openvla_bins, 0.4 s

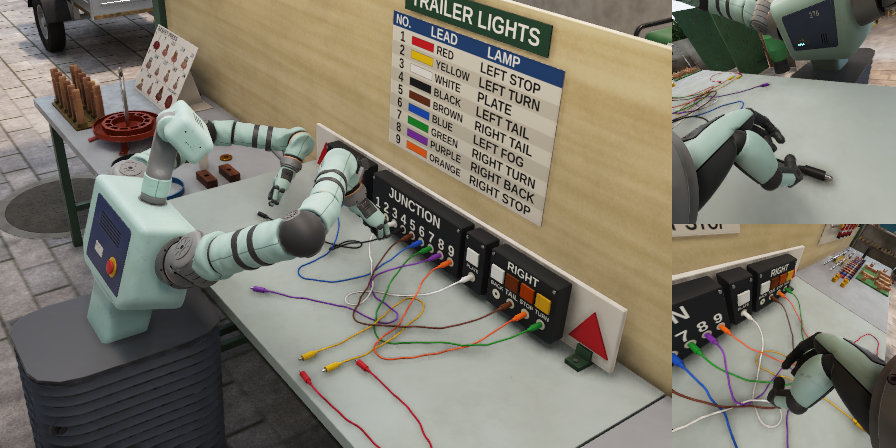R 96 22 1823, 11 56 82, 66 58 -48, 7, tips 14 26 90, 15 53 91, 6 37 62. L -195 -61 2237, -49 78 39, -10 -49 87, 11, tips 15 -23 90, 14 -57 91, 5 -37 62. Base. Camera 1918, 0 -87 -50

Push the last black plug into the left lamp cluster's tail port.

128 128 128 128 128 128 22 128 128 128 128 128 128 128 128 128 127 128 127 129 180 158 37 128 128 128 128 128 128 128 128 128 128 128 128
